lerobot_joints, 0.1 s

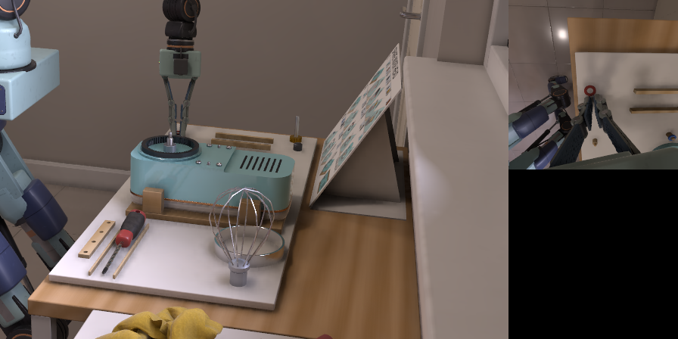R joints -59 46 -10 108 -2 33 130, 333 317 758, 4 -18 -98, 97 23 0, 7. Torso joints 328. Base. Camera 685 -1514 1366, -8 93 -35, 99 11 6
{"j1.pos": -59.1, "j2.pos": 46.2, "j3.pos": -9.5, "j4.pos": 107.6, "j5.pos": -2.0, "j6.pos": 33.4, "j7.pos": 130.4, "grip.pos": 5, "t1.pos": 328.4, "forward.pos": 0.0, "left.pos": 0.0, "turn_left.pos": 0.0}

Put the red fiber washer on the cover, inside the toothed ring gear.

{"j1.pos": -60.0, "j2.pos": 47.6, "j3.pos": -9.0, "j4.pos": 105.0, "j5.pos": -1.3, "j6.pos": 34.6, "j7.pos": 131.0, "grip.pos": 6, "t1.pos": 328.0, "forward.pos": 0.0, "left.pos": 0.1, "turn_left.pos": 0.0}
